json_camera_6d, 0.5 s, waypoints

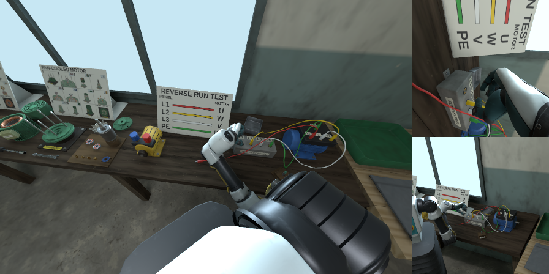R 179 10 685, 73 35 59, -12 -78 61, 9, tips 18 30 107, 18 64 108, 7 43 74, -10 40 66, -21 39 59. Base. Head -33 49. Camera 1442, 2 -63 -78
{"arm": {"position": [0.179, 0.010, 0.685], "rotation": [-0.672, 0.516, 0.532, -0.116, -0.782, 0.612], "gripper": 0.009, "thumb": [0.018, 0.030, 0.107], "index": [0.018, 0.064, 0.108], "middle": [0.007, 0.043, 0.074], "ring": [-0.010, 0.040, 0.066], "little": [-0.021, 0.039, 0.059]}, "base": [0.000, 0.000, 0.000], "head": [-0.570, 0.856]}

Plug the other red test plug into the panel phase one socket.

{"arm": {"position": [0.113, 0.033, 0.688], "rotation": [-0.972, 0.223, 0.066, -0.129, -0.754, 0.644], "gripper": 0.009, "thumb": [0.018, 0.030, 0.107], "index": [0.017, 0.064, 0.108], "middle": [0.007, 0.043, 0.074], "ring": [-0.010, 0.040, 0.066], "little": [-0.021, 0.039, 0.059]}, "base": [0.000, 0.000, 0.000], "head": [-0.570, 0.856]}
